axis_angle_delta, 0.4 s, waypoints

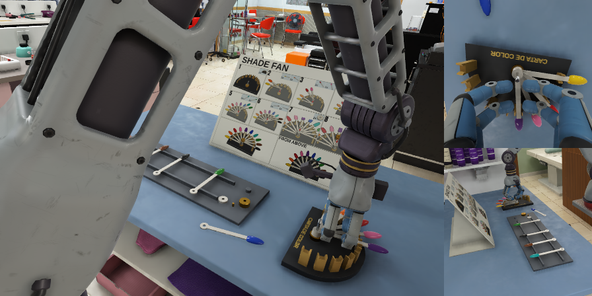R 747 -199 38, 0 0 -100, 98 18 0, 13, tips 18 -15 130, 18 15 131, -18 14 131, -18 -15 131. Base. Camera 267 -215 437, 76 45 -48, 54 -84 6

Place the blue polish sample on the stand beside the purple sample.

position: 0.0 0.0 4.3; gripper: 1.4; thumb: 0.0 0.0 0.0; index: 0.0 0.1 0.0; middle: 0.0 0.0 0.0; ring: 0.0 0.0 0.0
